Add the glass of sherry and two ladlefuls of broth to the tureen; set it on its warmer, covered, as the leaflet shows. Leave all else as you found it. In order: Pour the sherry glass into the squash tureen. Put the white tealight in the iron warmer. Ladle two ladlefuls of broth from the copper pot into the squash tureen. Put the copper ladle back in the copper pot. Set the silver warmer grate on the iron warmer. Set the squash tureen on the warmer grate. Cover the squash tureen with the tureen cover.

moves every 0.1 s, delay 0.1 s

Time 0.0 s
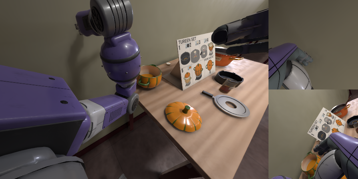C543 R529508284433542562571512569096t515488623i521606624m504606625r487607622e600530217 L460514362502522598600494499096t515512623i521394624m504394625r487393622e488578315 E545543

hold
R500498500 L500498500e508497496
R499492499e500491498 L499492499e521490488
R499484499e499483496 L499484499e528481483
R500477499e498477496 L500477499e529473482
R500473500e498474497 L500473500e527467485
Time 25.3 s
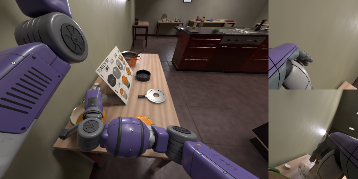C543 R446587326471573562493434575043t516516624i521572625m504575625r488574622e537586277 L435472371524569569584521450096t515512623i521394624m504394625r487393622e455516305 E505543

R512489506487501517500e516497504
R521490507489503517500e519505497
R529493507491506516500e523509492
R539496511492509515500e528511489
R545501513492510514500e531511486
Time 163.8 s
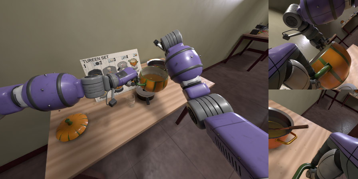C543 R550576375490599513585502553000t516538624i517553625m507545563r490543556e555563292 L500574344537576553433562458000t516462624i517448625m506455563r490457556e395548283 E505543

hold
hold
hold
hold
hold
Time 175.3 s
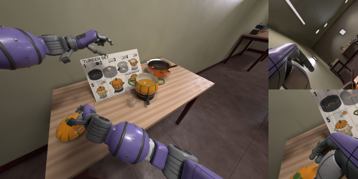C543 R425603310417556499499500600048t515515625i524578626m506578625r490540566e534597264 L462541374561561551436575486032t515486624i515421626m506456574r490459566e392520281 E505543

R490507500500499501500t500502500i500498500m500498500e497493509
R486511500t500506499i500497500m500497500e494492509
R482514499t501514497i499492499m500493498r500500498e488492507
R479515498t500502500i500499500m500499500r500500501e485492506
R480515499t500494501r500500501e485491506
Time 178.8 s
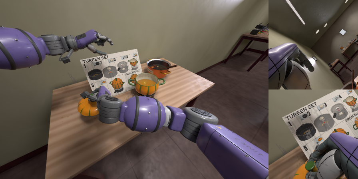C543 R448584332420556523527500596013t515533624i524560625m507561625r490542556e554572287 L462542374561561551436575486032t515486624i515421626m506456574r490459566e392520281 E505543

R545479526500510500500
R545480525500511500500
R545481525500511500500
R545482526500511500500
R546485527500511500500
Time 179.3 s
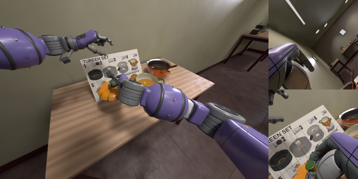C543 R470574345425556537544500590013t515533624i524560625m507561625r490542556e565569287 L462542374561561551436575486032t515486624i515421626m506456574r490459566e392521281 E505543

R546487526500511500500t505528488i498487495m499485493r500501500e521491497
R547490527500511500500e521490496
R547492527500512500500e519492495
R545495526500511500500e517494495
R545499525500511500500e515495495
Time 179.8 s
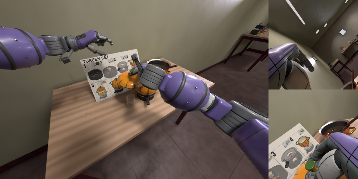C543 R499568362436556553564501577013t516533624i524560625m507561625r490543556e579564284 L462542374561561551436575486032t515486624i515421626m506456574r490459566e392521281 E505543

R542501523500510500500e513497494
R536503520501509500500e509498495
R525504515500506499500
R515502509500504500500
R508500504
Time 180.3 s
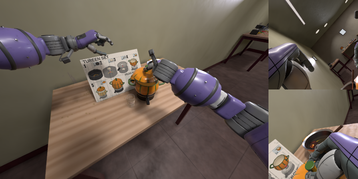C543 R517569372444556561574500567013t516533624i524560625m507561625r490543556e583562282 L462542374561561551436575486032t515486624i515421626m506456574r490459566e392520281 E505543

hold
hold
hold
hold
hold
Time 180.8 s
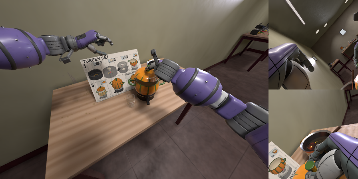C543 R519570374445556563575501566013t516533624i524560625m507561625r490543556e583563282 L462542374561561551436575486032t515486624i515421626m506456574r490459566e392521281 E505543

R499498499
hold
hold
hold
R500501500500500499500
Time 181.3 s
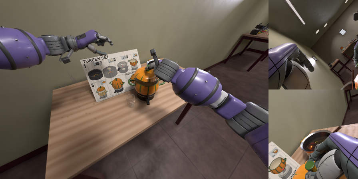C543 R519569374445556563575501566013t516533624i524560625m507561625r490543556e583563282 L462542374561561551436575486032t515486624i515421626m506456574r490459566e392520281 E505543

R500503500499501499500
R500505499499501498500t505528488m498485492
R500507499498501497500
R500509500498502497500
R500509500
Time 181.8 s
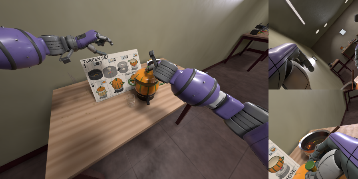C543 R519573373448559562577499564012t517533624i524560625m506560624r490543556e582563282 L462542374561561551436575486032t515486624i515421626m506456574r490459566e392520281 E505543

R500509500499501499500
R500508500
R500507499
R500506499
R500504500
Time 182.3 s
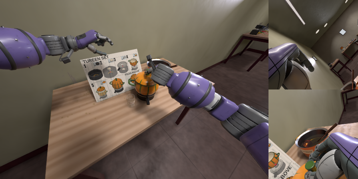C543 R519577374450560562577499563012t517533624i524560625m506560624r490543556e581565282 L462542374561561551436575486032t515486624i515421626m506456574r490459566e392520281 E505543

hold
R500502499
hold
hold
hold
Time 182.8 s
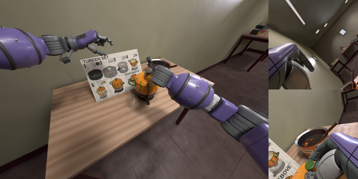C543 R519578373450560562577499563012t517533624i524559625m506560624r490543556e581566282 L462542374561561551436575486032t515486624i515421626m506456574r490459566e392521281 E505543

Rt501516495i498494498m499492497
R500502501t500502500i500499500m500499500
Rt500499500i500501500m500501500e501497501
Rt500499500i500501500m500502500
Rt500499500i500502500m500502500
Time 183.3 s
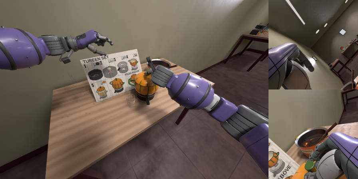C543 R519578374450560562577499563016t517530624i524561625m506562624r490543556e581565282 L462542374561561551436575486032t515486624i515421626m506456574r490459566e392521281 E505543

Rt500498500i500503500m500503500
Rt499492500i500509500m500509501r500499503
Rt498492500i500509500m500513501r500498506
Rm500513501r500497507
Rm500510501r500499506
